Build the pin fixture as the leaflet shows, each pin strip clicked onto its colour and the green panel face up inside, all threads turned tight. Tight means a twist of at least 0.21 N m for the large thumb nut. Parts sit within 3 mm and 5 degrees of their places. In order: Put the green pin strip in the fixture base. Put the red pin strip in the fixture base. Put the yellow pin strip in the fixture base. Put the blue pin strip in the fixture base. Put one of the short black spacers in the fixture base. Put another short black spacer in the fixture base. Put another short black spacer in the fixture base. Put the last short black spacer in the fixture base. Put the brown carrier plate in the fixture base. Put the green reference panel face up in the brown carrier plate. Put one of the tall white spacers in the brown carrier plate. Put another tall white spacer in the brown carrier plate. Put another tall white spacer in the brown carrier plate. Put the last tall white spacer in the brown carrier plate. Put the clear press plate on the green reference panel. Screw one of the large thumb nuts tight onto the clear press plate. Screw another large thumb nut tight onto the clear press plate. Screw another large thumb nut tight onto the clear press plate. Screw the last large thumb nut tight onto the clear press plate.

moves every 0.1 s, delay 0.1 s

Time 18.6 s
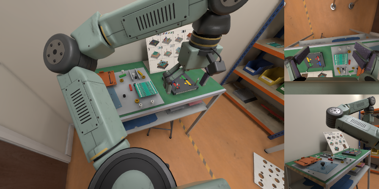C548 R538563316500600500402500481120e454536315

hold
B502497500
B507490500
B513480500
B518471500
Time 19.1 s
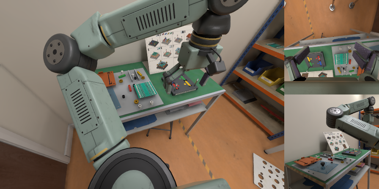C548 R538563316500600500402500481120e454536316

B520466500
B520467500
B518471500
B513479500
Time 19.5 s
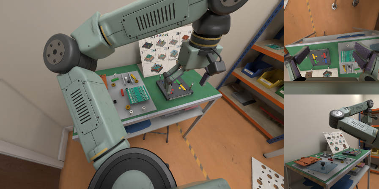C548 R538563316500600500402500481120e454536315

B507489500
hold
hold
hold
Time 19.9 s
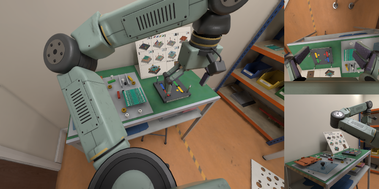C548 R538563316500600500402500481120e455536316

hold
hold
hold
R496500503500498500460
R491500507500495500460
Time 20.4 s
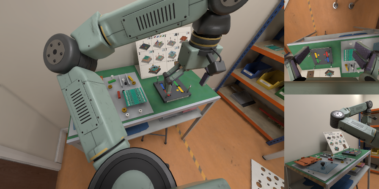C548 R538563317500600500402500480120e454536315

R482500514500489500460
R475500521500484500460
R466500529500479500460
R459500534500475500460
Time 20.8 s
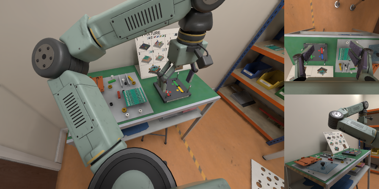C548 R528563325500600500408500460091e446538311

R454500537500472500460
R453500537500471500460
R454500537500472501460
R455502538501472501463
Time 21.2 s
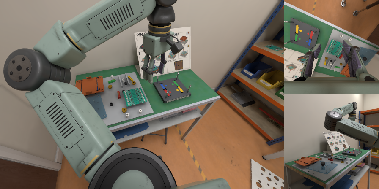C548 R509563340500600499431500427054e436540302

R455508538501472501500
R455515538501472501500
R454525538500472500500
R454533538500472500500
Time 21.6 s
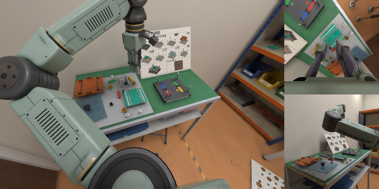C548 R490569355500600499465499406027e431542297

R454539538501471501500
R455540537501472501500
R456541537501472501500
R454542539501472501500
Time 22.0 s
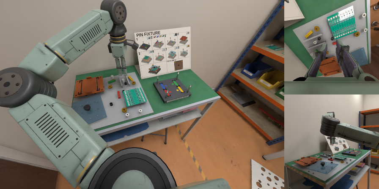C548 R472585371500600499505499400027e427549297

R455542539501472501500
R458541537501473500500
R464539532501477500500
R470534526501481501500
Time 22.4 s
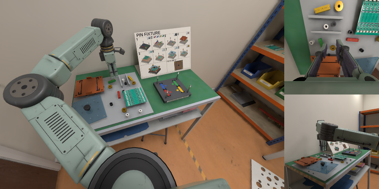C548 R454602385501600499541498409027e427557301

R480524518501487501500
R488515512501492501500
R495507507501496501500
hold
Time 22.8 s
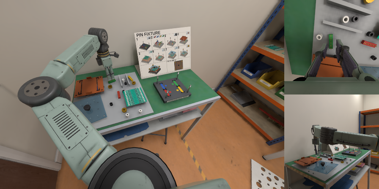C548 R447609391500600499553499416027e429560303

R501500500501500500500
hold
hold
R502504501
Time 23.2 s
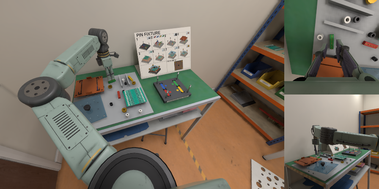C548 R447609391500600500554500416027e428560303

R502508501
R502514500
R501518500
R500516500
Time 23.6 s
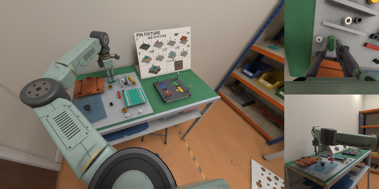C548 R448614391500600500554500416027e428563303

R499510500
R500505500
R500502500
hold
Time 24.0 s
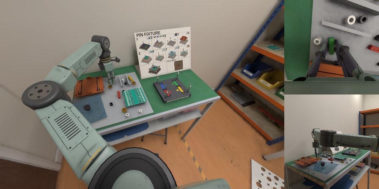C548 R448617391500600500553500416026e428564303

hold
R500500500500500500474
hold
hold
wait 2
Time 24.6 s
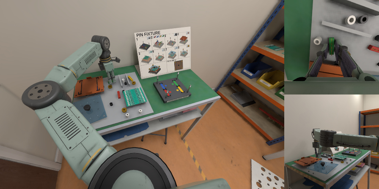C548 R448617391500600500554500416014e428564303

hold
hold
hold
R500496500
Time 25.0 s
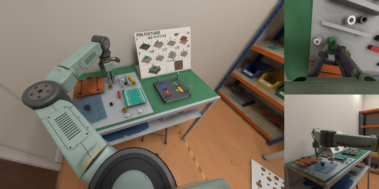C548 R448617391500600500554500416013e428564303

R500489500
R501477500
R502464500500499500500
R509454500500497500500
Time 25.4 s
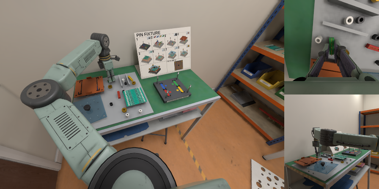C548 R448611391500600500554500416013e429560303

R520450498500493500500
R533453497500489500500
R546462496500484500500
R557475496499481500500
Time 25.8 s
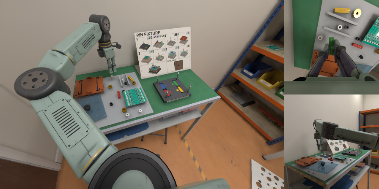C548 R458592390500600500563500422013e434550306

R562488496499479500500
R563497495500478500500
R563500495500478499500
R563500495500478499500
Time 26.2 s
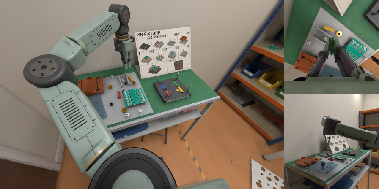C548 R483587388499600500583501445013e442545311

R564500495500477499500
R564500495500477500500
R563499495500478500500
R563500495500478500500
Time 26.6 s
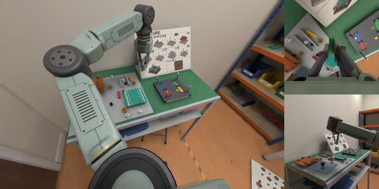C548 R510587386499600500597501474013e455542319

R563500495500478499500
R565502495500477499500
R564504495500478499500
R559511495500479500500
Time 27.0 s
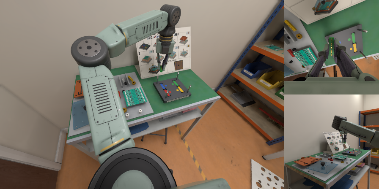C548 R536587384500600499600500505013e471540326

R551519496501482500500
R538522498501486499500
R526520498500491499500
R513512499500495499500
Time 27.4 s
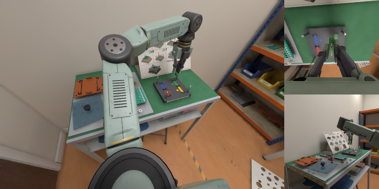C548 R555594383500600500596500529013e483542330

hold
R501500500
hold
R500500500
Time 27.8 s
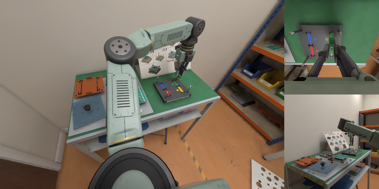C548 R558597382500600500595500531013e484543330

R500502500
R500506500500502500500
R500512501
R500517501
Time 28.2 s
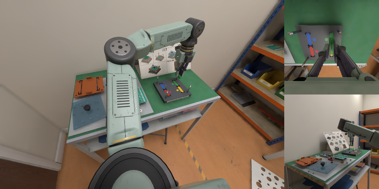C548 R558599382500600500596500529013e483544331

R500521500
R500523500
R500521500
R500519500
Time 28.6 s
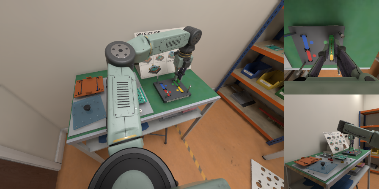C548 R558608382500600500596500530013e483548332

R500514500
R499511500
R500509500
R500509500
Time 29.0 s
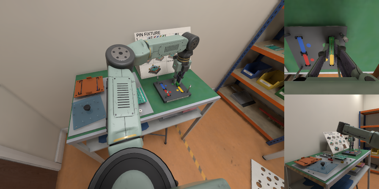C548 R558612383500600500596500530013e482550332

R500511500
R500515500
R500516500
R500516500
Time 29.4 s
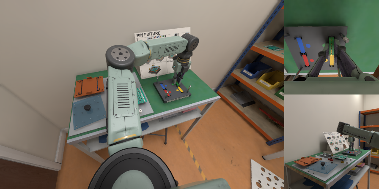C548 R558613383501600501595499530013e482550333

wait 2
R500510500
R500504500
R500501500
R500498500
hold
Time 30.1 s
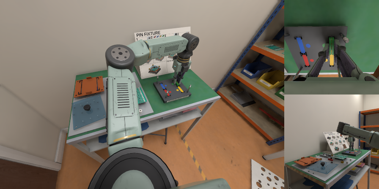C548 R557612382500600500595499530013e482549332

hold
R500498500500500501510
R500498500500500501509
hold
hold
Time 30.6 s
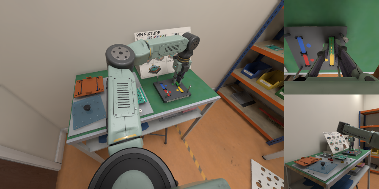C548 R557612383500600501595500530022e482549332

R500497500
R500491500
R499480499500501500500
R497468499500503500500
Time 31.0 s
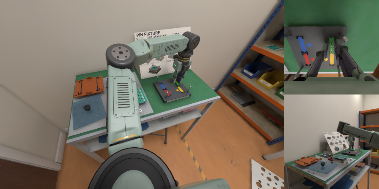C548 R558610382500600500596500530022e482547332

R491460498500509500500
R483461496500517500500
R473471493500527500500
R463484491499536500500
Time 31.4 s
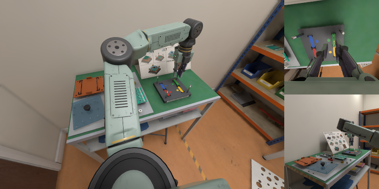C548 R553595381500600501599500512022e477541328

R456494489499542500500
R453498489500546500500
R451500488500549500500
R451501487500549501500
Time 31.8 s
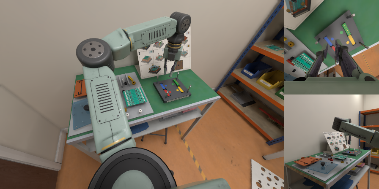C548 R535591377500600501589500454022e460544323

R449501487499550501500
R450500488499550501500
R451500488499549500500
R451500487500549500500e465510475
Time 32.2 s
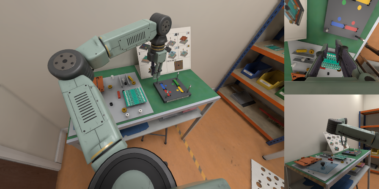C548 R514592371500600500537500407022e443549314

R450500488500549500500e467503471
R450500488500549501500e471502471
R450502488500550501500e472500468
R451504487500550501500e474503468
